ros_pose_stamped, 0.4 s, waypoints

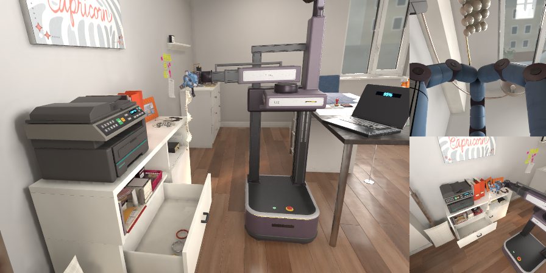R 341 -565 797, 100 -1 -3, 2 82 57, 3, tips 0 -9 133, 8 4 133, -9 5 133. Camera 1621 -246 920, -93 -17 -31, -16 99 -4
pose: {position: {x: 0.3412, y: -0.5647, z: 0.7966}, orientation: {x: 0.216, y: 0.684, z: 0.206, w: 0.666}}
gripper: {position: 0.0027}
thumb: {thumb_x: 0.0000, thumb_y: -0.0093, thumb_z: 0.1327}
index: {index_x: 0.0078, index_y: 0.0042, index_z: 0.1328}
middle: {middle_x: -0.0086, middle_y: 0.0047, middle_z: 0.1332}

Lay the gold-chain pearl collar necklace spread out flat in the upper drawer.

pose: {position: {x: 0.3412, y: -0.5649, z: 0.7490}, orientation: {x: 0.216, y: 0.683, z: 0.206, w: 0.666}}
gripper: {position: 0.0000}
thumb: {thumb_x: 0.0000, thumb_y: -0.0042, thumb_z: 0.1293}
index: {index_x: 0.0006, index_y: 0.0004, index_z: 0.1276}
middle: {middle_x: 0.0003, middle_y: -0.0003, middle_z: 0.1263}
